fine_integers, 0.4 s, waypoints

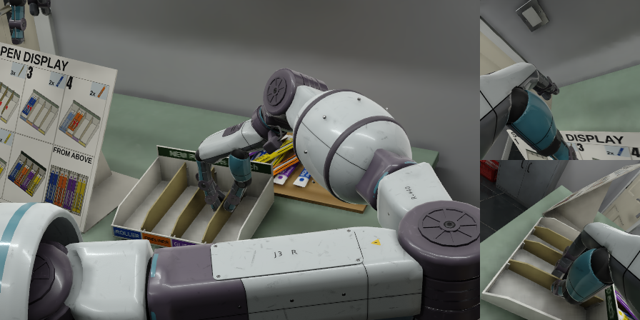R 585 -363 53, 0 8 -100, 30 95 8, 1, tips 22 45 153, 30 67 155, 6 67 154. L 783 6 321, 0 0 -100, -100 0 0, 119, tips 22 14 152, 30 -130 154, 6 -130 154. Base. Camera -589 -543 852, 85 10 -52, 9 -99 -5
58462,-36322,5345,-4788,-30879,-1243,138,2155,4529,15289,3008,6672,15481,629,6744,15432,78287,629,32129,22216,-22209,-2,11900,2153,1358,15193,2991,-12962,15359,582,-13015,15447,0,0,0

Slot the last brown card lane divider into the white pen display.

58490,-36327,5315,-4789,-30874,-1246,1909,2153,3712,15295,3011,7667,15479,628,7574,15441,78293,625,32131,22216,-22208,-3,11900,2153,1358,15193,2991,-12962,15359,582,-13015,15447,-7,-8,3
